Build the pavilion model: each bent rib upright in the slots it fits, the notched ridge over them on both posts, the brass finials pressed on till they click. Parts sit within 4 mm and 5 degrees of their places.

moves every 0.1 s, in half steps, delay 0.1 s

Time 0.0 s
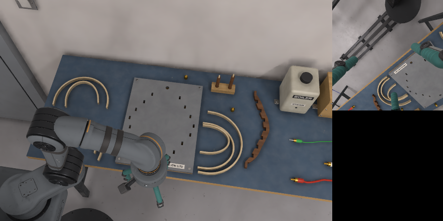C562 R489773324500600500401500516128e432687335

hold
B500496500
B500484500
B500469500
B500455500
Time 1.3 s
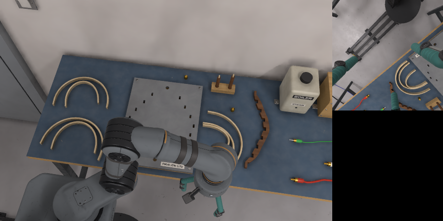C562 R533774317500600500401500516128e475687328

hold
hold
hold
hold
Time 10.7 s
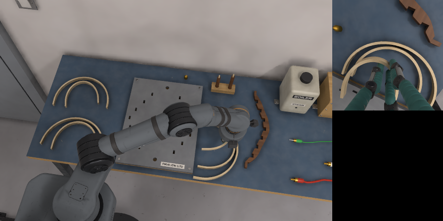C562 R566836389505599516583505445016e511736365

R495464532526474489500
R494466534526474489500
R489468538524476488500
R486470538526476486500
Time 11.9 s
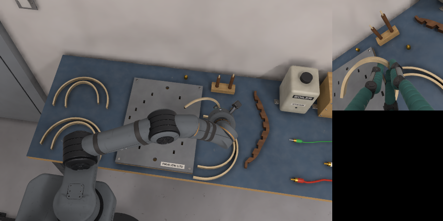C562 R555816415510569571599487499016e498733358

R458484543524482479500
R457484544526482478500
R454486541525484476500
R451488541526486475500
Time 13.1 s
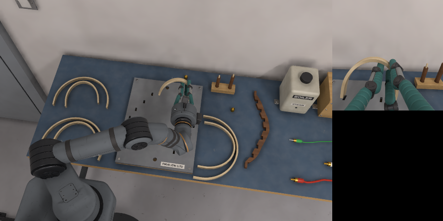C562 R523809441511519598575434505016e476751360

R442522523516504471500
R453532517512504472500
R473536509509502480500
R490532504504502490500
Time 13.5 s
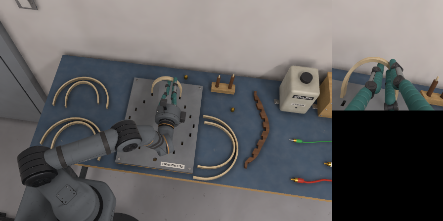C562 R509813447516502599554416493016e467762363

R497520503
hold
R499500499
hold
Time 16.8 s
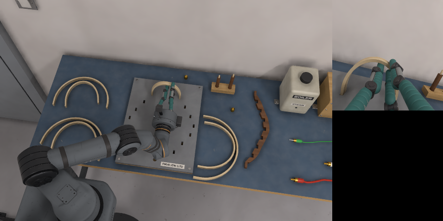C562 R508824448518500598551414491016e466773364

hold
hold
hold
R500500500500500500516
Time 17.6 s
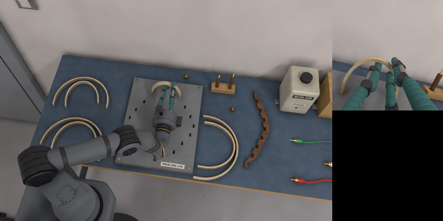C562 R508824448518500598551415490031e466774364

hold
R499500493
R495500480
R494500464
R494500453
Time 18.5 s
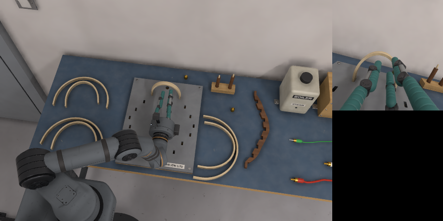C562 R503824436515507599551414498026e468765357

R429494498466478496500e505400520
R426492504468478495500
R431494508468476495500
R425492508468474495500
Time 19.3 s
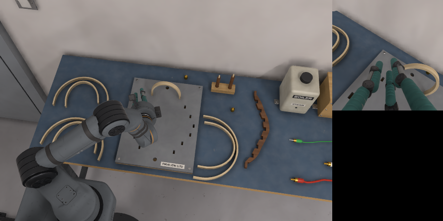C562 R474820436489550586538422550023e459728364

R419492505473472490500
R418492504473472490500
R416492502475472488500
R415494501475472488500
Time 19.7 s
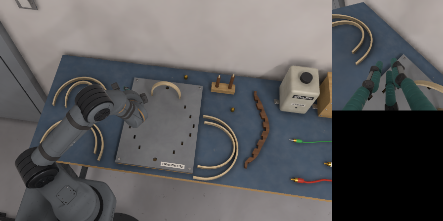C562 R455818438477569568518434573023e448717370

R414496497478472488500
R412496495479470487500
R410496492478470485500
R407500489478472485500
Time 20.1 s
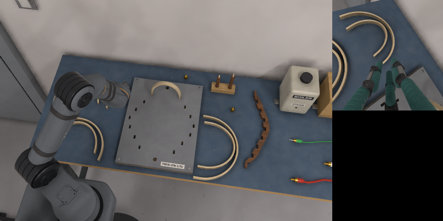C562 R436817437472582550495447585023e434709376

R404504484479472484500
R402506475479472481500
R403512465479474481500
R403520457479476478500
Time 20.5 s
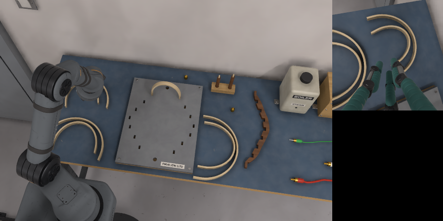C562 R416818434475592530471464588023e419703379

R411530447479478478500
R424542438479480478500
R442558434479482478500
R463572441482486478500
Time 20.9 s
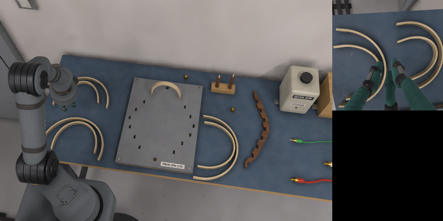C562 R396824423487598511451484586023e403703382

R481572457486492483500
R492558477492496489500
R499536493
R500514497
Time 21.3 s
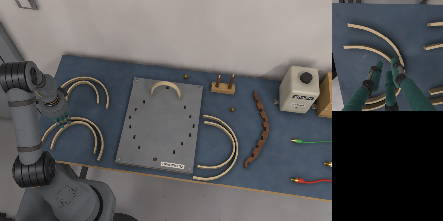C562 R391839414499600500444499583023e393712388

R501502499500500500500
hold
hold
R501512504
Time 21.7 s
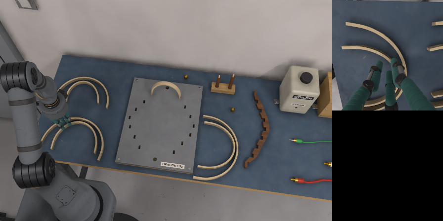C562 R391841413500600500443500582023e393713389

R503524506
R501532504
R500534503
R500524500
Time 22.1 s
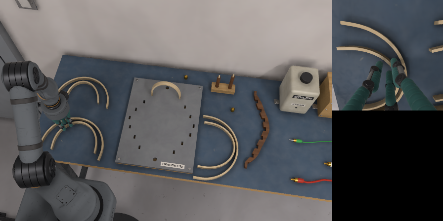C562 R391845414500600500443500582023e393717392

R500512500
hold
hold
hold
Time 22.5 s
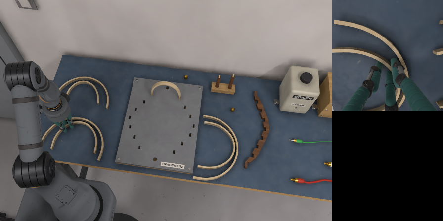C562 R391849414500600500443500582023e392720394

R500500500500500500477
hold
hold
hold
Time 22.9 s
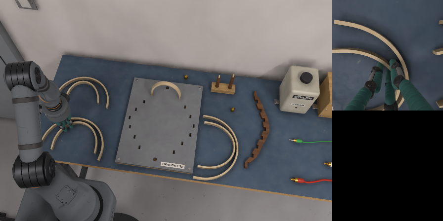C562 R391849414500600500443500582017e392719394

hold
hold
hold
hold
R500478500
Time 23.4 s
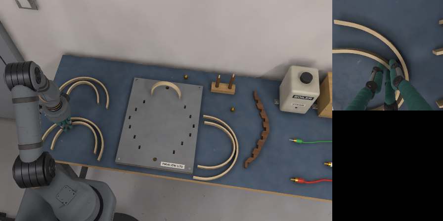C562 R391849414500600500443500582015e392719394

R504454502503500500500
R518434510514500497500
R538426525528498495500
R559434535534498495500
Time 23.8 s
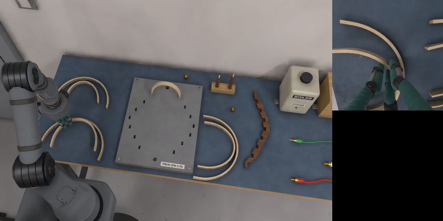C562 R393840415500600505443496582015e394712388

R574450540535500497500
R585462543537500495500
R588466543537500495500e547496466
R588468537537500495500e556496480
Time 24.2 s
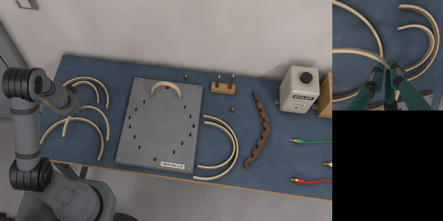C562 R408828424502595532442475578015e402704377

R593472536538502494500e560504487
R593476533537502495500e565514490
R588474529537502495500
R589474526538502497500
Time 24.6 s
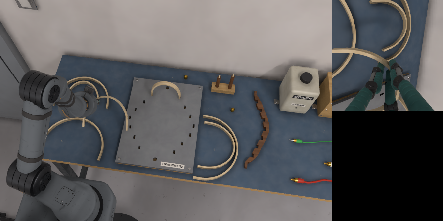C562 R427822431506582557441457568014e416705374

R589476523538502497500
R587476522537502495500e575546480
R586476520538502494500e574552479
R586476515538502494500e584554486
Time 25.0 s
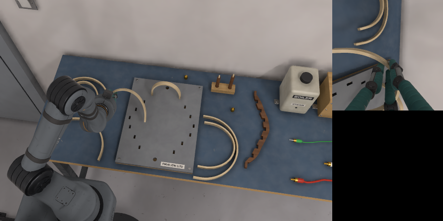C562 R447817436509563577441441555014e433712371

R587478513538504494500e587560489
R587478513538502497500
R586480509540502495500
R585486505538504494500
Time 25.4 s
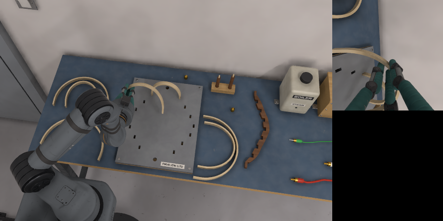C562 R465812439512538592439430537014e451725369

R582492502537504495500
R572510500536504494500
R557526498531504495500
R531532498521502496500
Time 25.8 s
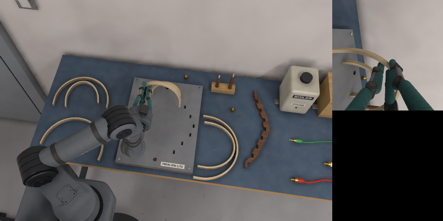C562 R483810440515511598436425518015e466744365

R511532497509502497500
R500520500
hold
R500500500500500500500
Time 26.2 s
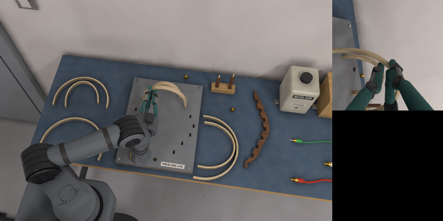C562 R487816439516501599435425511014e470757365

hold
hold
R501504501
R500506503503498500500
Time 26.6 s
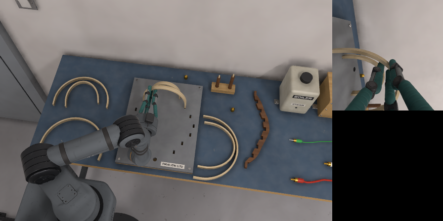C562 R487816439516501599435425511014e470757365

hold
R500502500
hold
hold
R499502499
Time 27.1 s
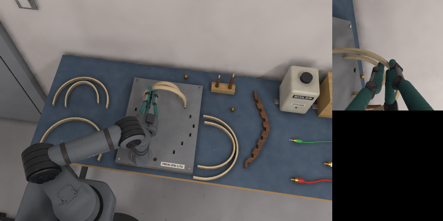C562 R487817440515499599435425510014e470759365

R500504497
R500506497
R500508500
R499508501
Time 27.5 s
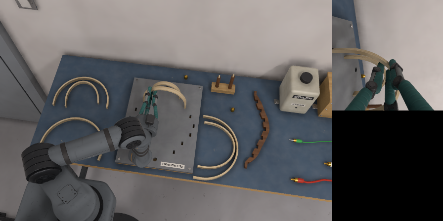C562 R487818439515499599435425510014e470760365

R500510500
R500514500
R499518501499500499500
R499512501
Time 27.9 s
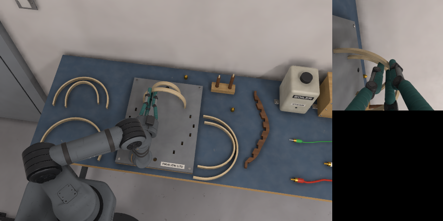C562 R487821439515499599435425509014e471763365

R500504500
hold
hold
R500502500500500500516
hold
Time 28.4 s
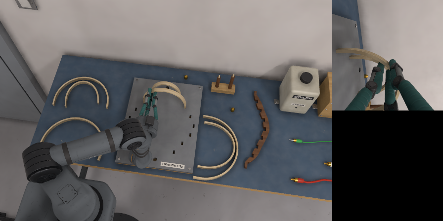C562 R487822439515499599434425510014e471764366

hold
hold
hold
hold
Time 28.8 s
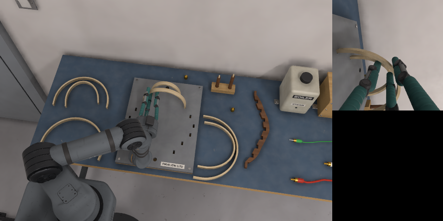C562 R487822439515499599434425510031e471764366

R499500493
R498500480e499498482
R495500466
R493500455
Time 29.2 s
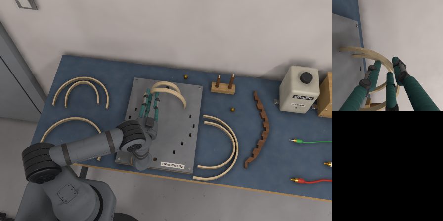C562 R487822437516499599434425510031e471764364

R487502454493502507495
R479506467485504519500
R468506487481504526500
R460508505478504529500
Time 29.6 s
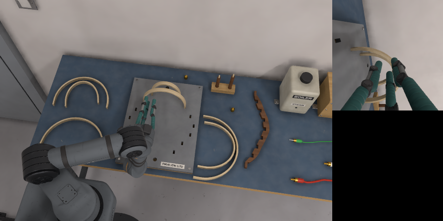C562 R484823429517505598440422515026e472760357

R457508516475506529500
R458508523475508529500
R460506525478510529500
R461506526478510529500
